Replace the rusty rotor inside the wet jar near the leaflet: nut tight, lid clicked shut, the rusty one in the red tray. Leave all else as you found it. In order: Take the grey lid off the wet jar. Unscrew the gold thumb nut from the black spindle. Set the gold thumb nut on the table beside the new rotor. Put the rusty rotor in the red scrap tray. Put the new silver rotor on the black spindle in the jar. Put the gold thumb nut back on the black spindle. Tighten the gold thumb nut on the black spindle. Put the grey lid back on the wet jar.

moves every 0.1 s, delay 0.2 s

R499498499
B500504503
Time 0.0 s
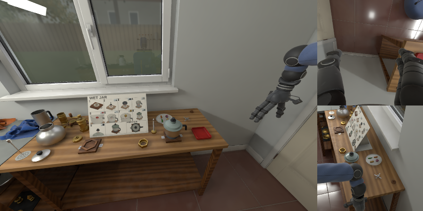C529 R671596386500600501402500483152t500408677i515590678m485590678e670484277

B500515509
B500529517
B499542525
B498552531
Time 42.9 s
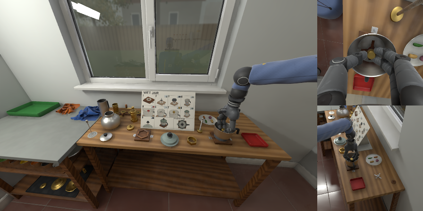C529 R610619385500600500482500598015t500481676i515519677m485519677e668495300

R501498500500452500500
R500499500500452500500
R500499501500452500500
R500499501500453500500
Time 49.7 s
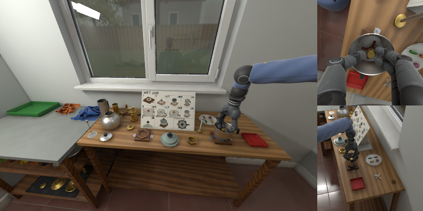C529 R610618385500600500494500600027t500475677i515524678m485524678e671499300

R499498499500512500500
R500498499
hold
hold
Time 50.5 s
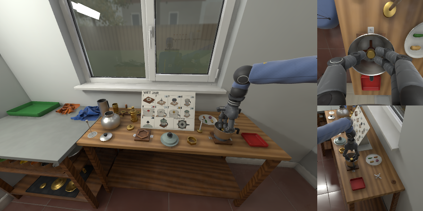C529 R610618385500600500515500599021t500478677i515521678m485522678e671500301

R500499498500489500500t500499500i500500501m500496500
R499499499500483500500t500503499i500498499m500498499
R499499499500471500500t500509497i500493497m500495498e490482501
R500498499500459500500t500513495i500490496m500492497
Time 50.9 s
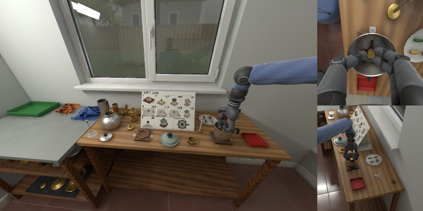C529 R610619385500600500498500600019t500479677i515521679m485519678e671500300

R500497499500453500500t500513495m500491497
R501498500500452500500t500514494i500491497m500490496
R501498500500452500500
R500498500500452500500t500513495
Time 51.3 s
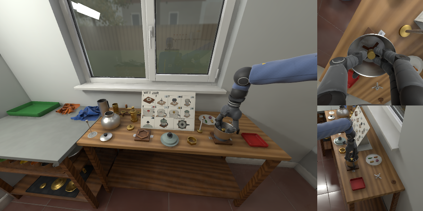C529 R611619385500600500437500577015t500481676i515519677m485518677e666492300

R500498500500452500500
R499498501500452500500
R499498501500452500500
R499498500500454500500
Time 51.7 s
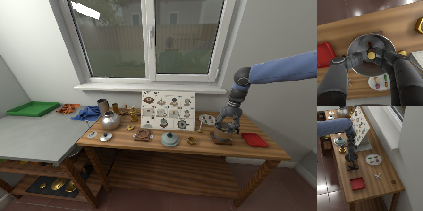C529 R611619386500600500401500516015t500481676i515518677m485518677e663487300

R499498500500455500500e498499502
R498498500500455500500
R498498500500454500500
R498498500500452500500
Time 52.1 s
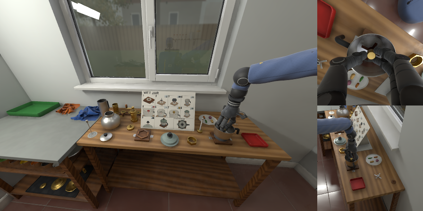C529 R611619386500600500414500449015t500481676i515518677m485518677e661484301

R497498500500452500500
R497498499500452501500
R498497499500452501500
R498498499500451500500
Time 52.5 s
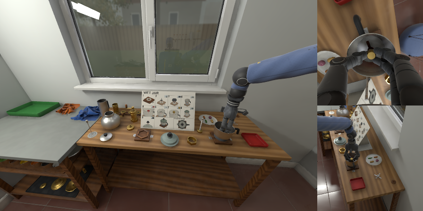C529 R610619386500600500469500405015t500481676i515518677m485518677e656479302

R497498498500450500500
R497498498500450501500
R498498498500450501500
R499498498500449500500
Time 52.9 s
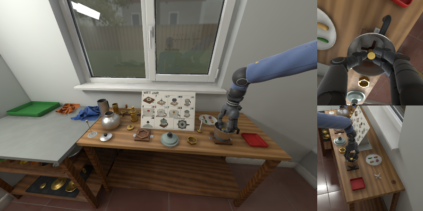C529 R610619386500600500542500409015t500481676i515519677m485518677e651473302

R498498498500449500500
R498498498500449501500
R499498497500450501500
R500498497500450500500
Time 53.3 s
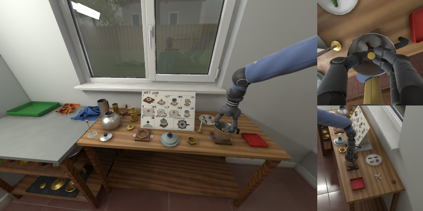C529 R609619386500600500593500463015t500481676i515519677m485519677e645467303

R500498497500450500500
R499498498500457501500e498499501
R499498498500467501500e516513498
R500498498500481500500e521518498
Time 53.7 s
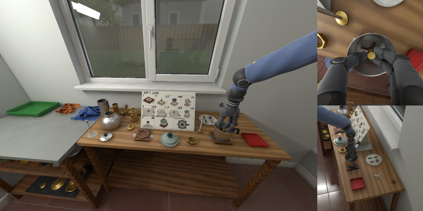C529 R610619385500600500594500533015t500481676i515518677m485519677e640463303

R500497498500493500500e517515499
Re513512500
R499496499e511512500
Re508509501
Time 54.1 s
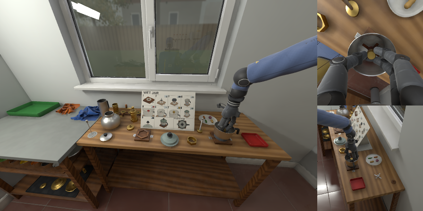C529 R609619385500600500587500549015t500481676i515518677m485519677e647469301

hold
hold
hold
R499491499
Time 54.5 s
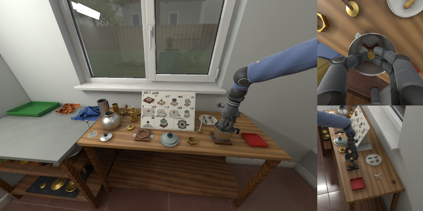C529 R610618385500600500587500549015t500481676i515518677m485519677e649470301

R499482499
R499472499
R501466500
R508464506500505500500
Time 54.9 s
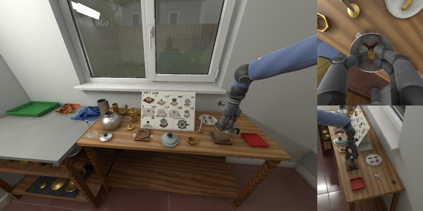C529 R610612385500600500587500549015t500481676i515518677m485519677e648467298

R516469514500510500500
R524483521500514500500
R529497524500517499500
R530506525500518499500
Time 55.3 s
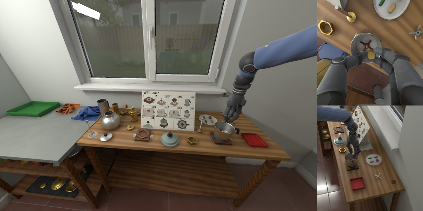C529 R617600391499600500593500537015t500481676i515518677m485519677e647464295

R530507525500518499500
R530507525500518499500
R529510525501518499500
R526521522501516500500
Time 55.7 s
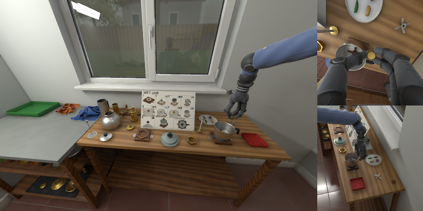C529 R630604402500600499599500511015t500481676i515518677m485519677e647469302

R522532518501513500500e512531522
R514541511501508499500e512532521
R506544503501503499500i500492498
R501540499501501499500
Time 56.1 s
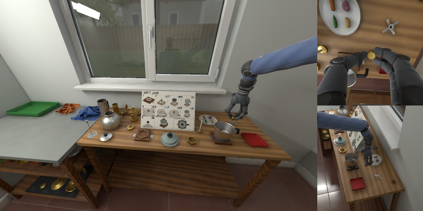C529 R640617411499600499600501491015t500481676i515518677m485519677e651480311

R499533498
R498524498
R498516499
R499510499
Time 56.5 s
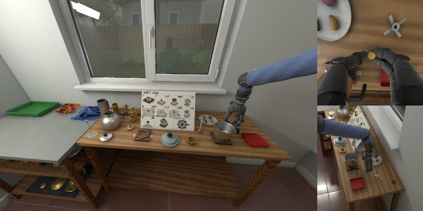C529 R640631411500600499600500490015t500481676i515519678m485519677e653486315

R500506499
hold
hold
hold
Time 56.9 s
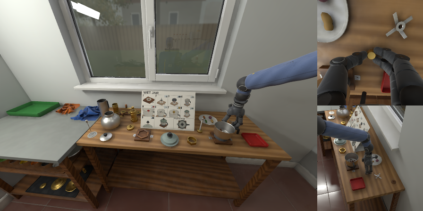C529 R640636411500600500600500490015t500481676i515519678m485519677e653489317

Rt500510496i500494498m500492498
R499498499t500503498i500498499m500497499
Rt500499500i500501500m500501500
R499498499t500498500i500502500m500502500
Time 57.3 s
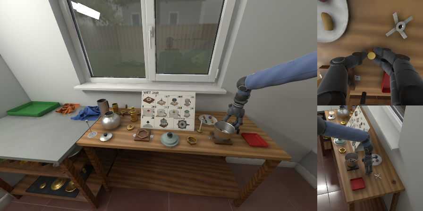C529 R640636411500600500600500490015t500481676i515519678m485519678e653489317

R499497499t500497500i500503500m500503500
R499495499t500497500i500504500m500503500
R499488499m500503500
R499480499t500498500m500501500
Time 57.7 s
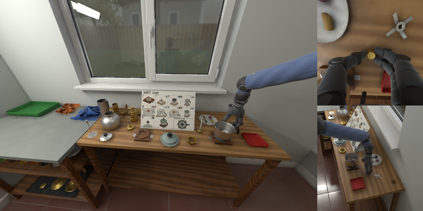C529 R640635411500600500600500490022t500477676i515522678m485522678e653489316

R499470499t500498500m500501500
R499461499i500501500
R498452498500502500500e496483488
R495449496500506500500t500499500m500501500e496483486
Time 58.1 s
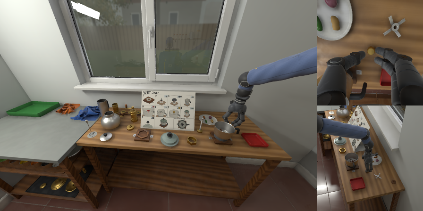C529 R640624411500600500600500490026t500475676i515524678m485524678e652483312

R487455488500519500500e500488485
R478465481499532500500e506495484
R473479477499539500500e512503487
R472491476499542500500
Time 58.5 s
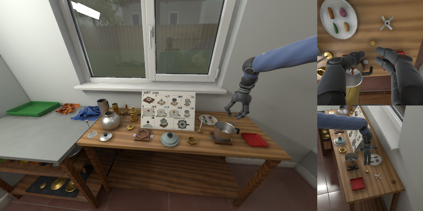C529 R635605406500600501593500464028t500474676i515524678m485524678e653476303

R472498476499542500500
R471499476499542500500
R471499477500541500500
R472500477500540500500
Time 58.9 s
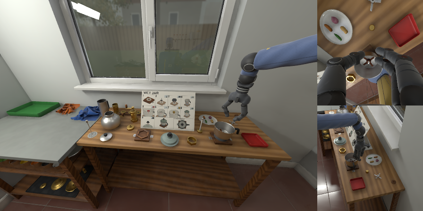C529 R623603396500600500554500416028t500474676i515524678m485524678e659480298

R475503478499537500500
R478508481499532500500
R484512486500524500500
R492512493500512501500
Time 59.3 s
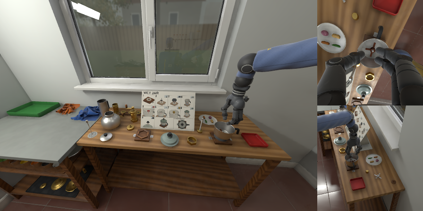C529 R612606388501600500501500400028t500474676i515524678m485524678e663484297

R497509497500504501500
hold
R499499499
hold
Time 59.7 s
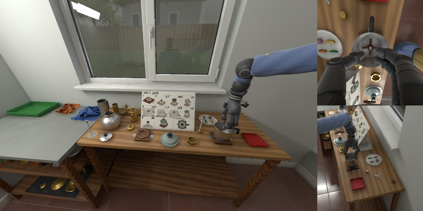C529 R610610386500600500490500401028t500474676i515524678m485524678e664486297

hold
hold
R499504499t500504500i500495500m500496500
R499509499500499500500e503509505
R499511499t500504500i500495500m500496500e503510506
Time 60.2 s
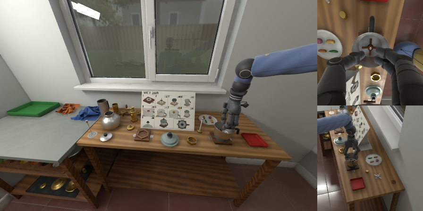C529 R610611386500600500490500400026t500475676i515524678m485524678e664487298

R500511498500499500500t500504500i500495500m500496500e502509506
R500510498t500504500m500496500e502508505
R499509499500499500500t500501500i500498500m500499500e502508505
R499509499t500506498i500495498m500495498
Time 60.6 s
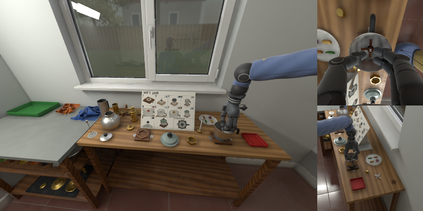C529 R610615386500600500492500400016t500480676i515518678m485519678e665489299

R499509499t500502500i500498500m500499500
R499507499t500506498i500495498m500495499
R499505499t500498501i500502501m500500501
R499504499m500501501
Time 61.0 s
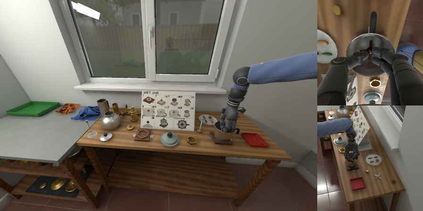C529 R610620386500600500492500400008t500484675i515514677m485516677e665491301

R499504498m500502501
hold
hold
R500500499t500503500i500496500m500497500
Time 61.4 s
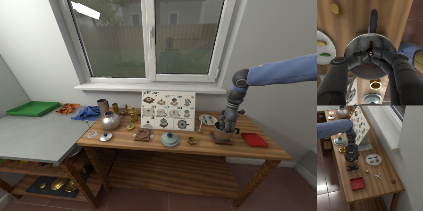C529 R610622386500600500492500400011t500482676i515516678m485516678e665492302

R500502499i500495500m500496500
R499502499t500504500
R499501500t500503501i500495500m500496500
R499501500t500503501i500495500m500496500
Rt500504500m500496500
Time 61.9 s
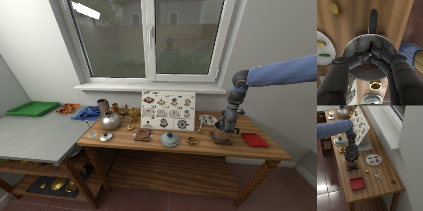C529 R610623386500600500492500400003t500486676i515512678m485512678e665493302

Rt500502500i500499500m500499500
Rt500505498i500495498m500496498
R500500499t500509496i500492496m500493497
R499499499t500512495i500489496m500491496
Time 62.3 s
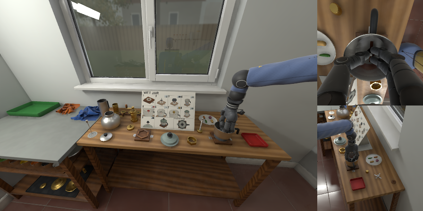C529 R610623386500600500492500400000t500488677i515510679m485510678e665492303

R499498498i500490496
R499498498
R499497499
R499497499
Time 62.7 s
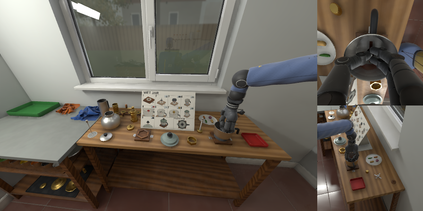C529 R610623386500600500492500400000t500492675i515508678m485509678e665492302

R499497499
R499496499
R499496499
R499494499
